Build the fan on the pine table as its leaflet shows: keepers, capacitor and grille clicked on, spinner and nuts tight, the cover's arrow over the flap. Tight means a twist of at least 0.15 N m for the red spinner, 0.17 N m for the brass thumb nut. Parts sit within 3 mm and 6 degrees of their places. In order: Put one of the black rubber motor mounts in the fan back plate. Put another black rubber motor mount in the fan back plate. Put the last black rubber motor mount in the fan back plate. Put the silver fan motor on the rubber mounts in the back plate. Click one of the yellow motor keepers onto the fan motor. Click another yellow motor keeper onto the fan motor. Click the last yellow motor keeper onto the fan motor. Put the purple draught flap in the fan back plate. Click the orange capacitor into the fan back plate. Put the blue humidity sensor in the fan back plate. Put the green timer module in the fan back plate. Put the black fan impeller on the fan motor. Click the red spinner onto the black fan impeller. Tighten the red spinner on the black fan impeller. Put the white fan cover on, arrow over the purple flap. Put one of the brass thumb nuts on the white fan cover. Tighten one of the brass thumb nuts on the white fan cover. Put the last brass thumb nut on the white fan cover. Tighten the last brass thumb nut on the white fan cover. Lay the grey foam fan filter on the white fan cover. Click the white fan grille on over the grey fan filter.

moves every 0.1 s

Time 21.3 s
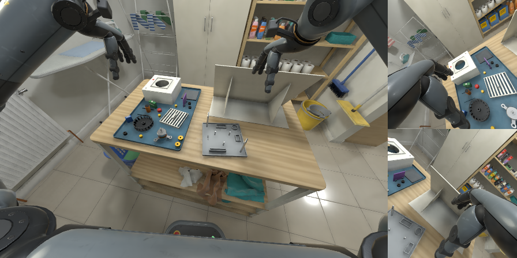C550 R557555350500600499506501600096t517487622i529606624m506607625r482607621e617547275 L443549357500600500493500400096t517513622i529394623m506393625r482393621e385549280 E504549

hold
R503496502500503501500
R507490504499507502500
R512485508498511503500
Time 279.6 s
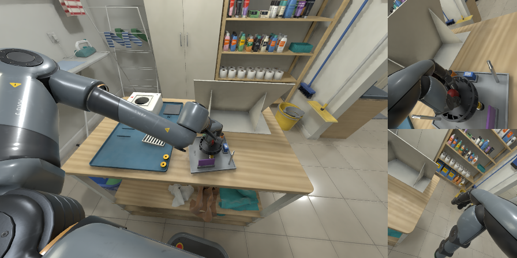C546 R623537282500600500525500597096t517487622i529606623m506607625r482607621e628560210 L520608335499600500437499423015t517470623i525440624m506436624r487460560e417530313 E515545

L499499500500543499500t501482494i500506498m500509497r500499498
L499500501500536499500t501484495i500505498m500508497e499484493
L500500501500533499500t500488497i500504499m500507498
L500500501500531499500m500507497r500499499
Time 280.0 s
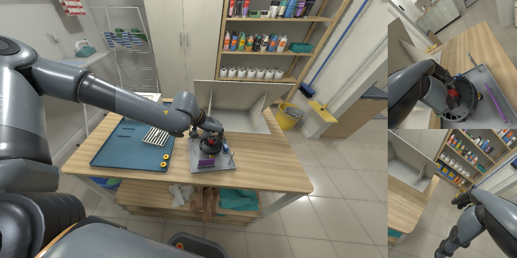C546 R623537282500600500525500597096t517487622i529606623m506607625r482607621e628560210 L519608335500600500403500476017t517471623i525439624m506436624r487459558e415524309 E515545

L500500502500528500500e508497503
L500500502500527500500r500499499e502517508
L500500501500527500500t500490497i500503499m500505498e498529510
L500500501499526500500t500496499i500501500m500502500
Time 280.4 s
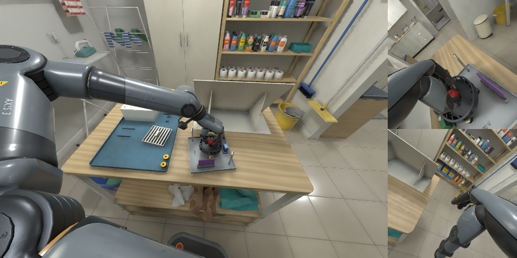C546 R623537282500600500525500597096t517487622i529606623m506607625r482607621e628560210 L519608335499600501401499516017t517471623i525439624m506436624r486458557e416528312 E515545

L500499501499524499500t500501500i500499500m500499500r500501501
L501499500500516499500i500499500m500499500
Lt500502500i500498500m500498500
Lt499502500i500497500m500497500
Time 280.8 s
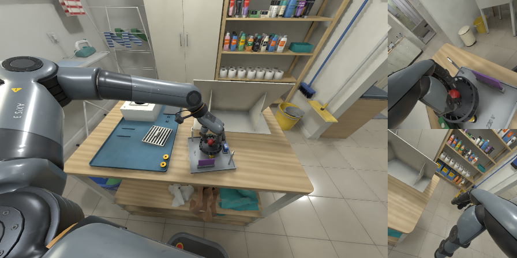C546 R623537282500600500525500597096t517487622i529606623m506607625r482607621e628560209 L519608335500600500406500534022t518474624i525437624m506435625r487459558e418534314 E515545

Lt499504500i501494500m500495500r500500501
Lt499504500i501493500r500501504
Lm500497500r500501505
L500500500t500501500r500501506
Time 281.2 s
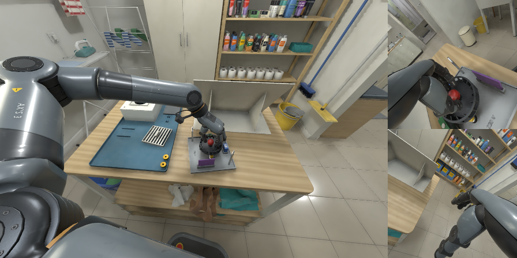C546 R623537282500600500525500597096t517487622i529606623m506607625r482607621e628560209 L519608335500600500406500534031t517478624i526430624m506430624r487460562e418534314 E515545

L500500500500493500500t500499500r500500505
L500500500500485500500r500500504
L501499500500478500500e496482492
L501500500500474500500
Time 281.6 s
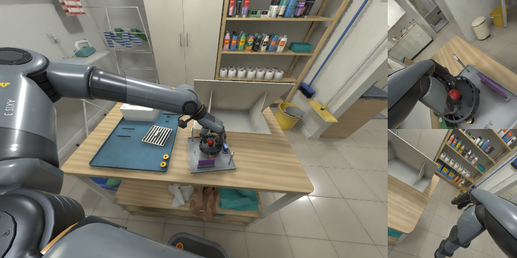C546 R623536282500600500525500597096t517487622i529606623m506607625r482607621e628559209 L519608335500600500401500514031t517477624i526430624m506430624r487460566e416529312 E515545

L501500500500472500500e499477491
L500500500500471500500
L500500500500471500500e491509498
L500500499500470500500e486528502
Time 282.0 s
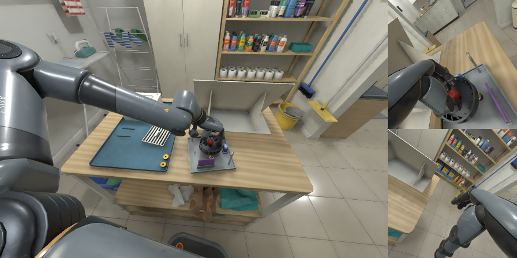C546 R623537282500600500525500597096t517487622i529606623m506607625r482607621e628560210 L519608335499600500404499472031t517477624i526430624m506430624r487460566e414525310 E515545

L500500501500468499500e490530504
L500499502500461499500
L501500502500452500500
L502500501501448500500
